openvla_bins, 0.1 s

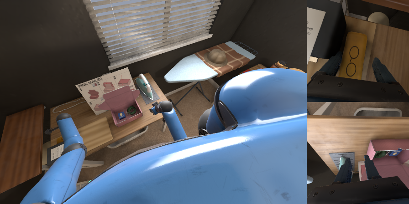R 0 54 792, -32 12 94, -77 55 -33, 36. L -679 264 803, -41 69 59, -52 -71 47, 83. Base. Camera 861, 0 -51 -86

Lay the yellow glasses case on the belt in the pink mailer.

128 128 128 128 128 128 98 127 128 128 129 127 129 222 128 128 128
